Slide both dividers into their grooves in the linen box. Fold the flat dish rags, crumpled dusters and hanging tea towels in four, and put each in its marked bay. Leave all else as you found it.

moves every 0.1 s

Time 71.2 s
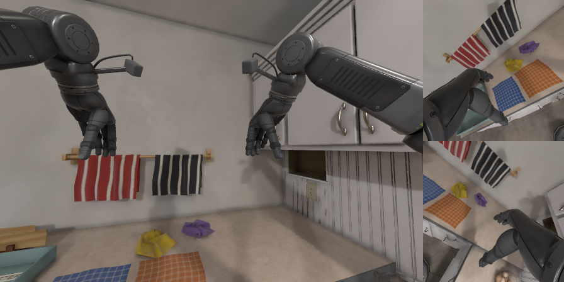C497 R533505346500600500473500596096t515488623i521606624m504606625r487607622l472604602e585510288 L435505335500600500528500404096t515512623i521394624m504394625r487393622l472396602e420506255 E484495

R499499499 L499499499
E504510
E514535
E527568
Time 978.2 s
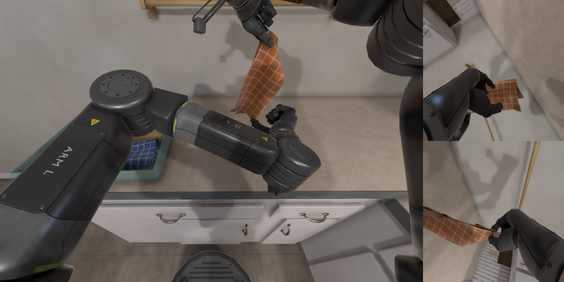C544 R542523370576565494508500600000t513541623i519553625m507545562r490543556l478542551e557503294 L540566340463520591407500462025t515481624i515426625m507456574r490460566l478461559e463538310 E500542

hold
hold
hold
hold
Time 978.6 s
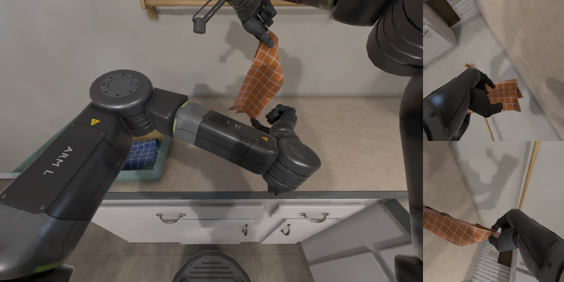C544 R542523370576565494508500600000t513541623i519553625m507545562r490543556l478542551e557503294 L540566340463520591407500462025t515481624i515426625m507456574r490460566l478461559e463538310 E500542

hold
hold
hold
hold
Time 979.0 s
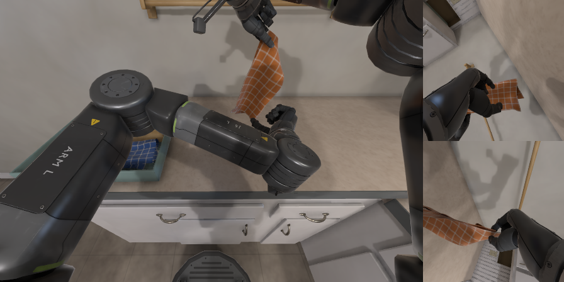C544 R542523370576565494508500600000t513541623i519553625m507545562r490543556l478542551e557503294 L540566340463520591407500462025t515481624i515426625m507456574r490460566l478461559e463538310 E500542

hold
hold
hold
hold
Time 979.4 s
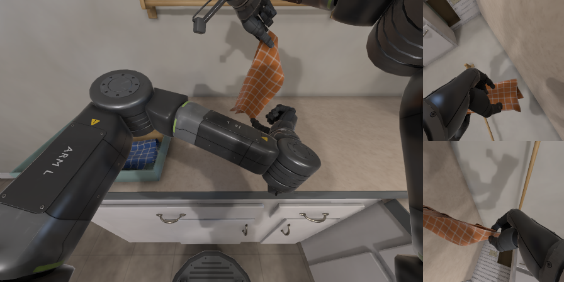C544 R542523370576565494508500600000t513541623i519553625m507545562r490543556l478542551e557503294 L540566340463520591407500462025t515481624i515426625m507456574r490460566l478461559e463538310 E500542

hold
hold
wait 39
Le501490497
Le504474491
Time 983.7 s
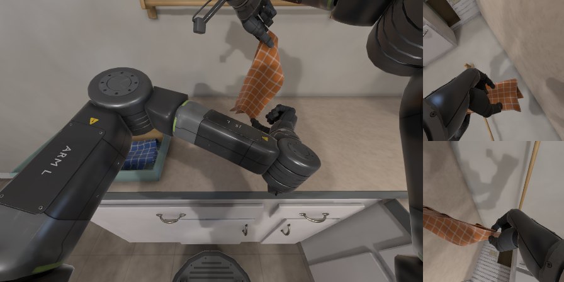C544 R542523370576565494508500600000t513541623i519553625m507545562r490543556l478542551e557503294 L540566340463520591407500462025t515481624i515426625m507456574r490460566l478461559e463537310 E500542

Le506463486
Le508459482
Le510460479
Le512462477
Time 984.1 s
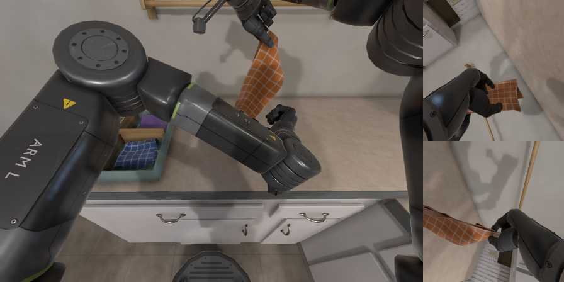C544 R542523370576565494508500600000t513541623i519553625m507545562r490543556l478542551e557503294 L540567340463520591407500462025t515481624i515426625m507456574r490460566l478461559e466522303 E500542

Le513464474
Le514466472
Le511476478
hold
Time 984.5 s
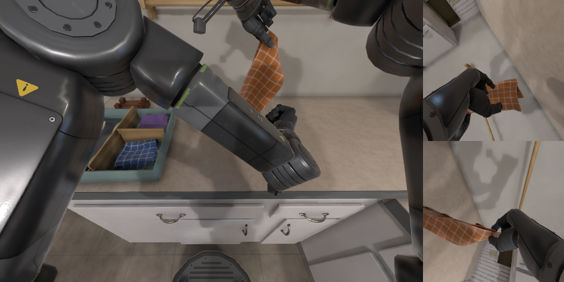C544 R542523370576565494508500600000t513541623i519553625m507545562r490543556l478542551e557503294 L540566340463520591407500462025t515481624i515426625m507456574r490460566l478461559e471509294 E500542

hold
L499499500
hold
hold
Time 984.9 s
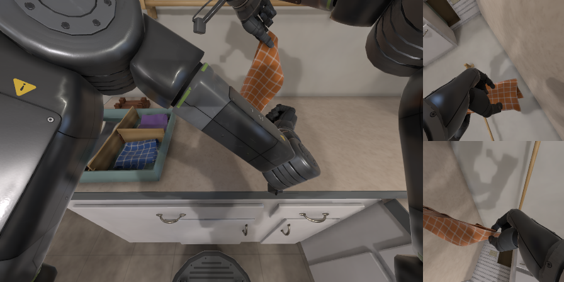C544 R542524371576565494508500600000t513541623i519553625m507545562r490543556l478542551e557503294 L540566340463520591407500462025t515481624i515426625m507456574r490460566l478461559e472509293 E500542

hold
hold
hold
L498500498498498498500
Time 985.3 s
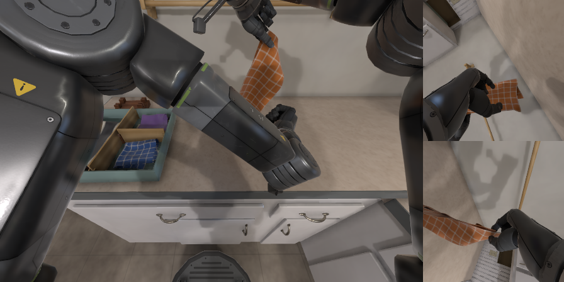C544 R542523370576565494508500600000t513541623i519553625m507545562r490543556l478542551e557503294 L540566340463520591407500462025t515481624i515426625m507456574r490460566l478461559e471509293 E500542

L497501497495497497500t500501500i500499500e495507508
L496502495492494496500e492514514
L495503494490493495500i500498500e490519517
L494505493489491493500t500501500i500499500e491522518
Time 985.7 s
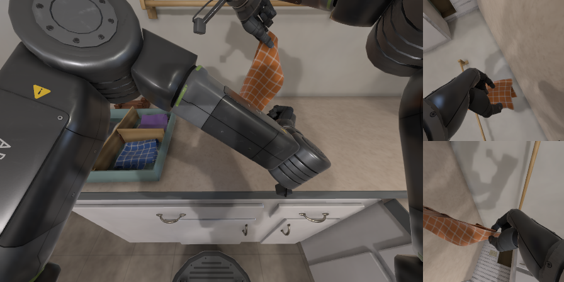C544 R542524371576565494508500600000t513541623i519553625m507545562r490543556l478542551e557503294 L539568339458531586410500456026t515481624i515425626m507456574r490460566l478461559e469513297 E500542

L493505494489491492500t500502500i500499500e491524518
L493504494488490492500e492525517
L493504494488490492500i500499500e492526516
L493504495488490492500e492527515
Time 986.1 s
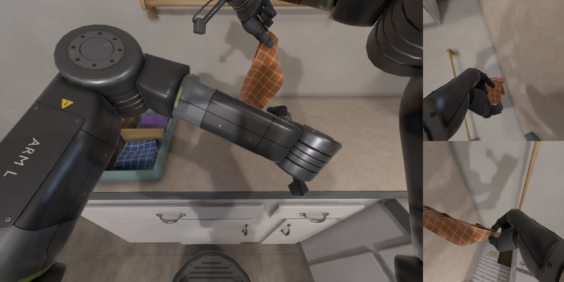C544 R542524370576565494508500600000t513541623i519553625m507545562r490543556l478542551e557503294 L536571336452550572418502443028t515483624i515424626m507456574r490460566l478461559e466523304 E500542

L493504496489491492500t500501500i500498500e493528514
L493504496489491492500
L492503497489491492500t500502500
L492503497489491492500i500499500
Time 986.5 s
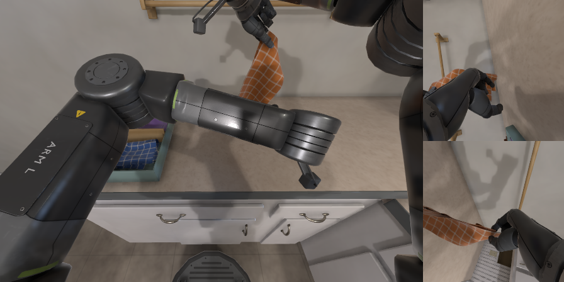C544 R542524370576565494508500600000t513541623i519553625m507545562r490543556l478542551e557503294 L533574334450566557425501434030t515484624i515422625m507456574r490460566l478461559e463531308 E500542

L492503498490492492500i500499500
L492503498491492491500e490500502
L491503500491492491500i500499500e488496501
L491501500491493491500e487496501
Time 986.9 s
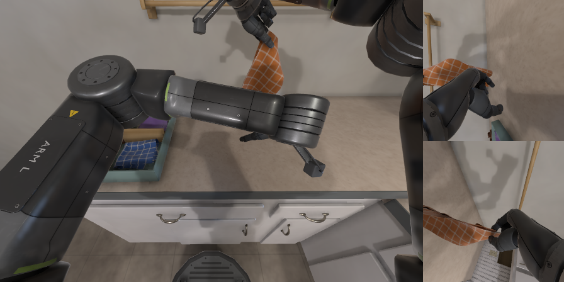C544 R542524370576565494508500600000t513541623i519553625m507545562r490543556l478542551e557503294 L530576334453577543433500426031t515485624i515421625m507456574r490460566l478461559e459532309 E500542

L491501500490493490500e487503503
L491501501491492489500e485500502
L491502501491491489500e484497501
L490501502492491489500e484498501
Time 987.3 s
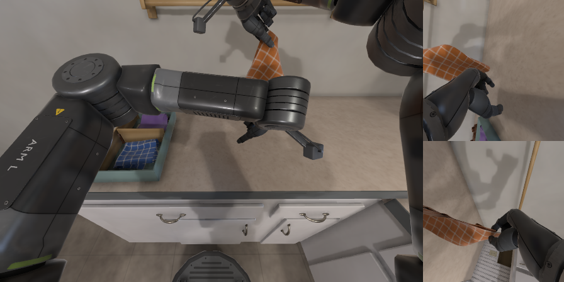C544 R542523370576565494508500600000t513541623i519553625m507545562r490543556l478542551e557503294 L527577334461588528441500419031t515485624i515421625m507456574r490460566l478461559e454531310 E500542

L490502501492491489500
L490502502493491489500
L490502502493490488500
L489501502494489488500
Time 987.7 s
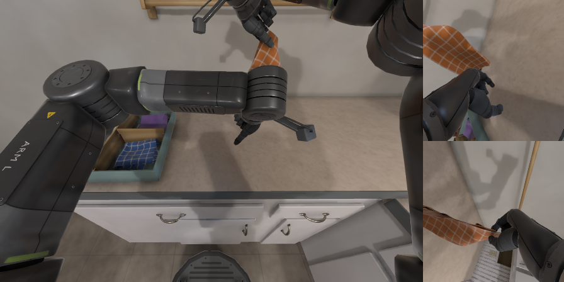C544 R542523370576565494508500600000t513541623i519553625m507545562r490543556l478542551e557503294 L524578334473595515452500412031t515485624i515421625m507456574r490460566l478461559e447534311 E500542

L489502502494489488500
L490501502494489488500
L490502502494489487500
L490501502495490487500
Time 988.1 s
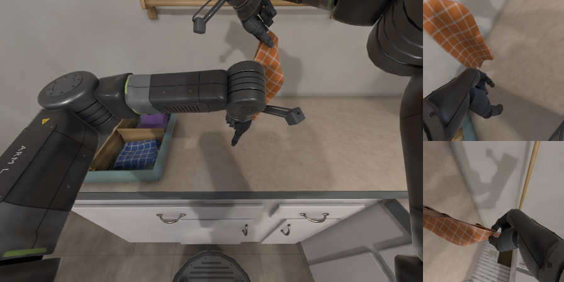C544 R542523370576565494508500600000t513541623i519553625m507545562r490543556l478542551e557503294 L521580335488599504465500406031t515485624i515421625m507456574r490460566l478461559e440539312 E500542

L489501502495490487500
L489501502496489487500
L490501502496489487500
L490501502497490487500
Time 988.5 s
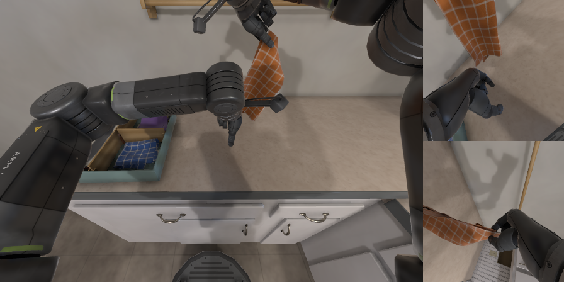C544 R542523370576565494508500600000t513541623i519553625m507545562r490543556l478542551e557503293 L518580336506600498479499402031t515485624i515421625m507456574r490460566l478461559e432544312 E500542

L491500502498491487500e481519499
L494500501499494491500e487514499
hold
L500499499
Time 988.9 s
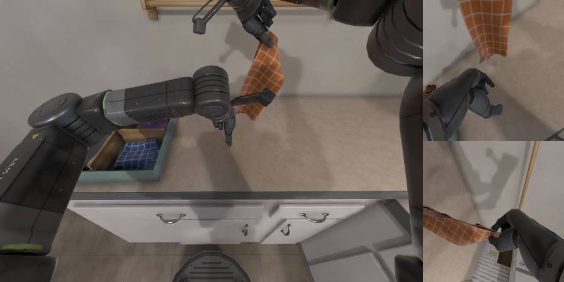C544 R542524370576565494508500600000t513541623i519553625m507545562r490543556l478542551e557503294 L516581337516599497486500401031t515485624i515421625m507456574r490460566l478461559e427549312 E500542

hold
hold
hold
hold
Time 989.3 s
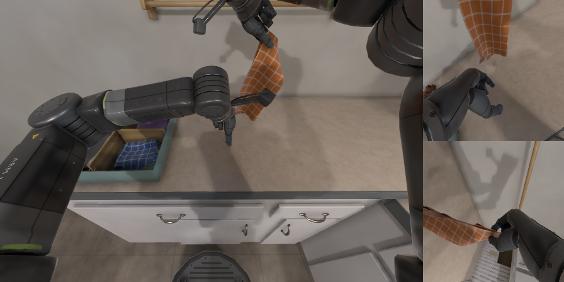C544 R542524370576565494508500600000t513541623i519553625m507545562r490543556l478542551e557503294 L516581337516599497486499401031t515485624i515421625m507456574r490460566l478461559e427549312 E500542

hold
L501499499
hold
hold
hold
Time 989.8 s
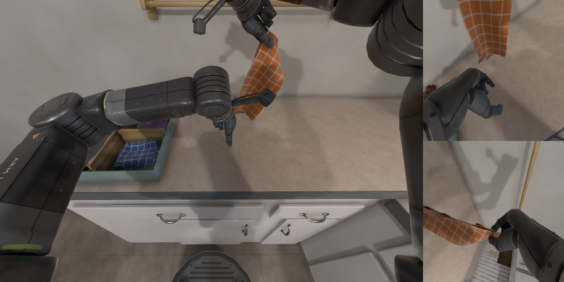C544 R542524370576565494508500600000t513541623i519553625m507545562r490543556l478542551e557503294 L516581337516599497486500401031t515485624i515421625m507456574r490460566l478461559e427549312 E500542

hold
hold
hold
hold
hold
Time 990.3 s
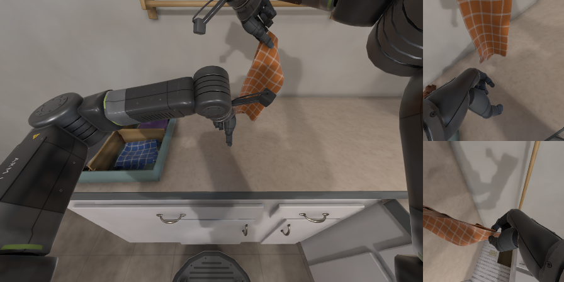C544 R542524370576565494508500600000t513541623i519553625m507545562r490543556l478542551e557503294 L516581337516599497486500401031t515485624i515421625m507456574r490460566l478461559e427549312 E500542

hold
hold
hold
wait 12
Le497489498
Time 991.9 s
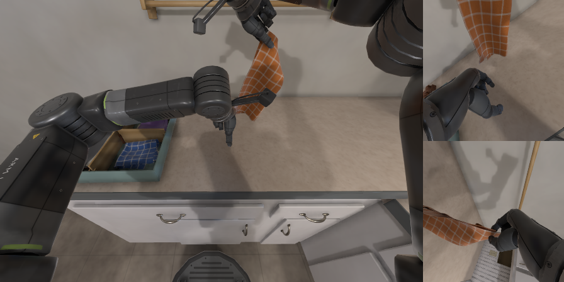C544 R542524370576565494508500600000t513541623i519553625m507545562r490543556l478542551e557503294 L516581337516599497486500401031t515485624i515421625m507456574r490460566l478461559e427549312 E500542

Re500501501 Le496476496
Le496467493
Le496464491
Le499461489
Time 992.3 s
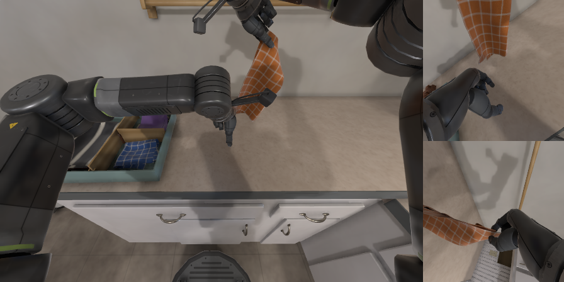C544 R542523370576564494508500600000t513541623i519553625m507545562r490543556l478542551e557503294 L516581337516599497485500401031t515485624i515421625m507456574r490460566l478461559e426538309 E500542

Le500460487
Le502467488
hold
hold
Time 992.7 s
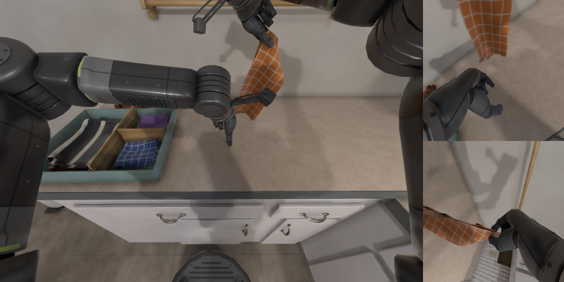C544 R542523370576565494508500600000t513541623i519553625m507545562r490543556l478542551e557503294 L516580337516599497485500401031t515485624i515421625m507456574r490460566l478461559e426525305 E500542

hold
hold
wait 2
L497497499500498498500
L493496499500497495500
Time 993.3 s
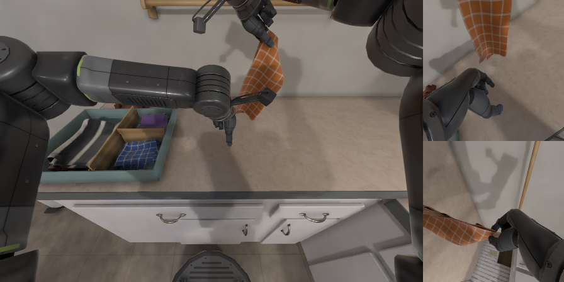C544 R542523370576565494508500600000t513541623i519553625m507545562r490543556l478542551e557503294 L516581337516599497486500401031t515485624i515421625m507456574r490460566l478461559e426525305 E500542

L489495499501495492500
L487494500501493489500
L486493501501492487500
L486493503501492486500e474508493
